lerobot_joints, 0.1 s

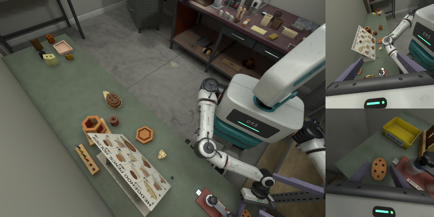R joints 77 -17 -100 83 -142 79 90, 452 217 868, 61 21 -76, 32 -95 0, 78. L joints 88 33 -36 84 120 -100 143, 435 80 1266, -11 -79 -60, -97 21 -10, 128. Torso joints 353. Base. Camera 649 -227 1789, -50 -22 -84, -50 86 7
{"right_j1.pos": 77.3, "right_j2.pos": -16.9, "right_j3.pos": -100.2, "right_j4.pos": 82.6, "right_j5.pos": -142.1, "right_j6.pos": 79.1, "right_j7.pos": 89.6, "right_grip.pos": 61, "left_j1.pos": 88.4, "left_j2.pos": 33.2, "left_j3.pos": -36.2, "left_j4.pos": 83.6, "left_j5.pos": 120.2, "left_j6.pos": -100.5, "left_j7.pos": 143.2, "left_grip.pos": 100, "t1.pos": 353.4, "forward.pos": 0.0, "left.pos": 0.0, "turn_left.pos": 0.0}

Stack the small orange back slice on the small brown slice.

{"right_j1.pos": 77.4, "right_j2.pos": -16.6, "right_j3.pos": -100.3, "right_j4.pos": 82.9, "right_j5.pos": -142.1, "right_j6.pos": 78.8, "right_j7.pos": 89.3, "right_grip.pos": 30, "left_j1.pos": 88.4, "left_j2.pos": 33.2, "left_j3.pos": -36.2, "left_j4.pos": 83.6, "left_j5.pos": 120.2, "left_j6.pos": -100.5, "left_j7.pos": 143.2, "left_grip.pos": 100, "t1.pos": 353.4, "forward.pos": 0.0, "left.pos": 0.0, "turn_left.pos": 0.0}
